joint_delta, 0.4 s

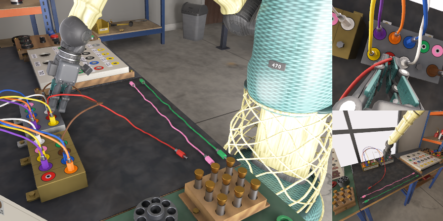R joints 144 15 -6 103 -32 -18 33, 814 -416 87, 38 -11 -92, -34 -94 -2, 8. Torso joints 474. Base. Camera 1173 352 531, -64 -57 -51, -67 74 0

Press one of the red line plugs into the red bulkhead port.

R487509508492501488494496 T499 B500500500
